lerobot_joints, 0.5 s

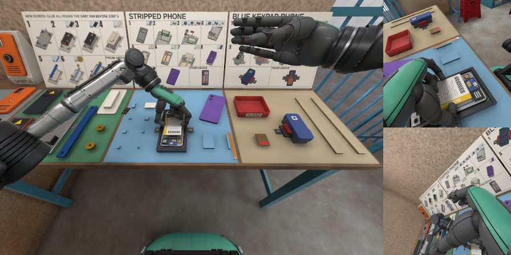R joints 32 44 1 132 -96 51 -97, 473 -98 1137, 0 100 -1, 100 0 -10, 96, tips 15 -12 123, 21 106 124, 4 106 125, -13 107 122, -28 104 102. L joints 74 32 -59 80 106 -90 -40, 483 63 861, -39 0 -92, 2 100 0, 32, tips 16 -14 111, 15 -79 111, 6 -45 64, -10 -43 57, -22 -42 52. Torso joints 181. Base. Head 0 38. Camera 174 0 1220, 64 0 -76, 0 -100 0
{"right_j1.pos": 32.4, "right_j2.pos": 43.9, "right_j3.pos": 1.4, "right_j4.pos": 131.7, "right_j5.pos": -96.0, "right_j6.pos": 51.4, "right_j7.pos": -97.2, "right_grip.pos": 100, "right_thumb_x.pos": 14.9, "right_thumb_y.pos": -12.0, "right_thumb_z.pos": 123.1, "right_index_x.pos": 21.1, "right_index_y.pos": 105.6, "right_index_z.pos": 124.2, "right_middle_x.pos": 3.9, "right_middle_y.pos": 106.3, "right_middle_z.pos": 125.3, "right_ring_x.pos": -12.6, "right_ring_y.pos": 106.7, "right_ring_z.pos": 121.6, "right_little_x.pos": -28.1, "right_little_y.pos": 104.4, "right_little_z.pos": 102.2, "left_j1.pos": 74.4, "left_j2.pos": 31.6, "left_j3.pos": -58.6, "left_j4.pos": 80.2, "left_j5.pos": 106.0, "left_j6.pos": -90.5, "left_j7.pos": -39.6, "left_grip.pos": 34, "left_thumb_x.pos": 15.7, "left_thumb_y.pos": -14.5, "left_thumb_z.pos": 110.8, "left_index_x.pos": 15.2, "left_index_y.pos": -79.0, "left_index_z.pos": 111.4, "left_middle_x.pos": 6.1, "left_middle_y.pos": -44.5, "left_middle_z.pos": 64.2, "left_ring_x.pos": -9.9, "left_ring_y.pos": -43.1, "left_ring_z.pos": 56.9, "left_little_x.pos": -22.0, "left_little_y.pos": -41.6, "left_little_z.pos": 51.8, "t1.pos": 180.7, "forward.pos": 0.0, "left.pos": 0.0, "turn_left.pos": 0.0, "pan.pos": 0.0, "tilt.pos": 38.0}

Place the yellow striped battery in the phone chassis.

{"right_j1.pos": 32.3, "right_j2.pos": 43.9, "right_j3.pos": 1.4, "right_j4.pos": 131.7, "right_j5.pos": -96.0, "right_j6.pos": 51.4, "right_j7.pos": -97.2, "right_grip.pos": 100, "right_thumb_x.pos": 14.9, "right_thumb_y.pos": -12.0, "right_thumb_z.pos": 123.1, "right_index_x.pos": 21.1, "right_index_y.pos": 105.6, "right_index_z.pos": 124.3, "right_middle_x.pos": 3.9, "right_middle_y.pos": 106.3, "right_middle_z.pos": 125.3, "right_ring_x.pos": -12.6, "right_ring_y.pos": 106.7, "right_ring_z.pos": 121.6, "right_little_x.pos": -28.1, "right_little_y.pos": 104.4, "right_little_z.pos": 102.2, "left_j1.pos": 75.1, "left_j2.pos": 31.9, "left_j3.pos": -60.5, "left_j4.pos": 79.9, "left_j5.pos": 106.4, "left_j6.pos": -89.6, "left_j7.pos": -40.0, "left_grip.pos": 18, "left_thumb_x.pos": 15.8, "left_thumb_y.pos": -24.5, "left_thumb_z.pos": 108.8, "left_index_x.pos": 16.5, "left_index_y.pos": -69.0, "left_index_z.pos": 108.6, "left_middle_x.pos": 6.1, "left_middle_y.pos": -45.5, "left_middle_z.pos": 63.2, "left_ring_x.pos": -9.8, "left_ring_y.pos": -43.3, "left_ring_z.pos": 56.4, "left_little_x.pos": -22.1, "left_little_y.pos": -41.6, "left_little_z.pos": 50.8, "t1.pos": 180.8, "forward.pos": -0.1, "left.pos": 0.0, "turn_left.pos": 0.0, "pan.pos": 0.1, "tilt.pos": 38.0}
